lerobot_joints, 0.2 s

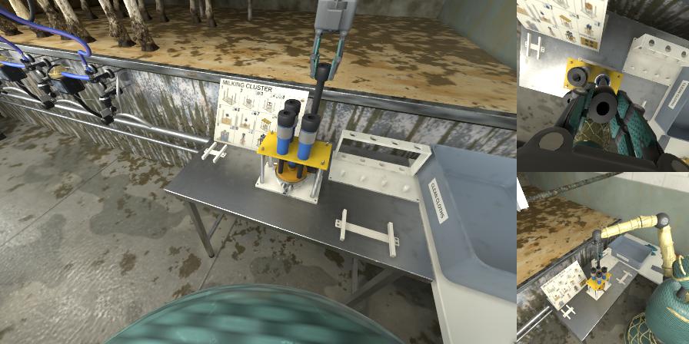R joints 155 17 32 93 -28 -75 48, 716 -112 437, 0 0 -100, -26 -97 0, 35. Torso joints 553. Camera 131 7 623, 70 7 -71, 10 -100 0
{"j1.pos": 155.2, "j2.pos": 16.7, "j3.pos": 32.0, "j4.pos": 93.1, "j5.pos": -27.5, "j6.pos": -74.7, "j7.pos": 47.9, "grip.pos": 32, "t1.pos": 552.6}

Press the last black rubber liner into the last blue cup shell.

{"j1.pos": 154.4, "j2.pos": 16.6, "j3.pos": 31.2, "j4.pos": 94.8, "j5.pos": -27.9, "j6.pos": -72.1, "j7.pos": 48.1, "grip.pos": 23, "t1.pos": 552.7}
